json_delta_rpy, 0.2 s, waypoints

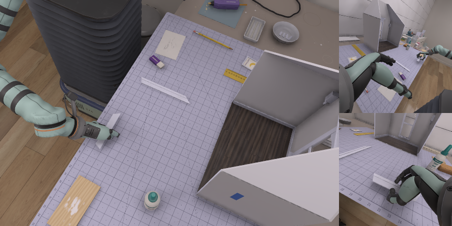R 352 -454 30, -1 47 -88, 100 1 -1, 9, tips 15 23 91, 15 53 91, 5 37 56. L 337 48 203, -46 -72 -51, -86 51 5, 81, tips 13 10 103, 18 -89 104, 3 -89 105. Camera 595 -707 834, -11 44 -89, 90 42 10

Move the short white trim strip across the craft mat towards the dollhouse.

{"right": {"position": {"x": 89.8, "y": 58.5, "z": 11.4}, "rotation": {"roll": 0.4, "pitch": -0.8, "yaw": 0.5}, "grip": 0.08, "thumb": {"thumb_x": -0.1, "thumb_y": 1.1, "thumb_z": -0.9}, "index": {"index_x": 0.1, "index_y": -3.2, "index_z": -1.4}, "middle": {"middle_x": 0.0, "middle_y": 0.0, "middle_z": 0.5}}, "left": {"position": {"x": -0.1, "y": 0.4, "z": -0.3}, "rotation": {"roll": 0.0, "pitch": -0.1, "yaw": 0.0}}}
